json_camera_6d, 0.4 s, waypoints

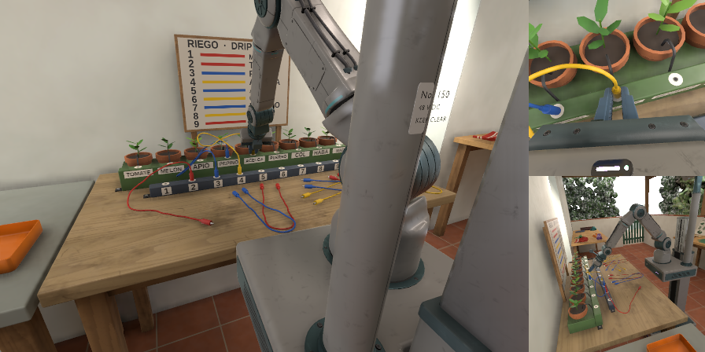R -44 -103 1008, -14 42 90, 98 -7 19, 13. Base. Camera 367, 1 -93 -36
{"arm": {"position": [-0.044, -0.103, 1.008], "rotation": [-0.141, -0.904, 0.404, 0.980, -0.070, 0.187], "gripper": 0.013}, "base": [0.000, 0.000, 0.000]}

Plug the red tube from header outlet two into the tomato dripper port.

{"arm": {"position": [-0.043, -0.107, 1.003], "rotation": [-0.141, -0.904, 0.402, 0.980, -0.070, 0.187], "gripper": 0.025}, "base": [0.000, 0.000, 0.000]}
